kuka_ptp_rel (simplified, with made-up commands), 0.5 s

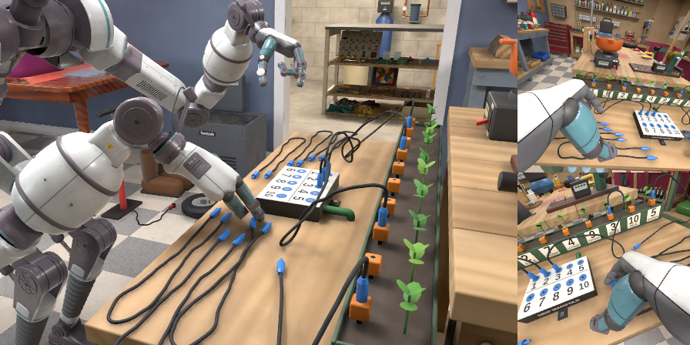R joints 60 28 -19 120 30 -86 81, 753 -118 29, 18 64 -74, 85 -48 -21, 51, tips 22 9 154, 23 107 155, 9 55 93. L joints 60 44 4 126 59 -87 60, 695 286 198, 17 -62 -77, -96 -27 0, 50, tips 21 -10 153, 22 -106 155, 9 -54 92. Torso joints 283. Base. Camera 1084 -857 409, -35 86 -37, 93 37 0

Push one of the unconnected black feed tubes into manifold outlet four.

R: PTP_REL {A1 1.27, A2 0.89, A3 1.72, A4 -3.98, A5 2.38, A6 1.93, A7 -2.93}
R: GRIP(50.7)
R: SET_index({index_x -1.0, index_y -1.3, index_z -0.1})
L: GRIP(49.7)
